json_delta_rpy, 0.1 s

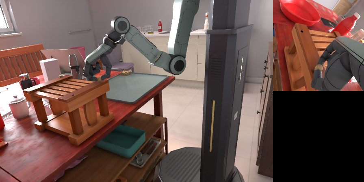R 283 436 216, 0 2 -100, 56 83 2, 4, tips 22 39 128, 24 70 130, 8 54 76, -14 52 67. Base. Camera -409 901 469, 66 -66 -36, -73 -68 -9

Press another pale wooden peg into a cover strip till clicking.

{"arm": {"grip": 0.00, "thumb": {"thumb_x": -0.1, "thumb_y": -2.8, "thumb_z": 1.2}, "index": {"index_x": -0.3, "index_y": 2.7, "index_z": 1.5}}}
